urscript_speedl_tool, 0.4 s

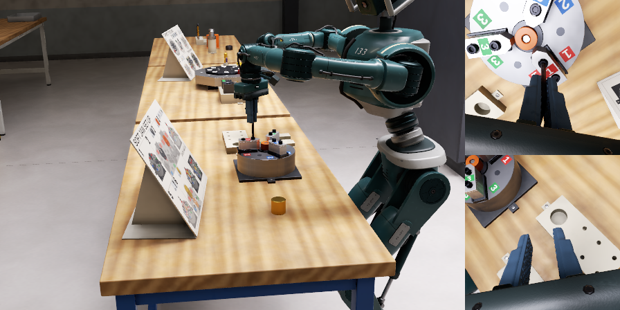R 65 493 2154, -26 77 -58, -91 1 42, 26. L 49 515 1875, 0 100 -1, -71 0 -70, 6. Base. Camera 692, -1 32 95, 100 2 0

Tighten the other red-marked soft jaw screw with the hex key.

speedl(in_tool([0.000, 0.000, 0.000, 0.00, 0.00, 0.00]), a=5) # right
rq_move(195) # right
speedl(in_tool([-0.001, -0.002, -0.010, 0.00, 0.00, 0.01]), a=5) # left
rq_move(255) # left
set_base([0.000, 0.000, 0.000])
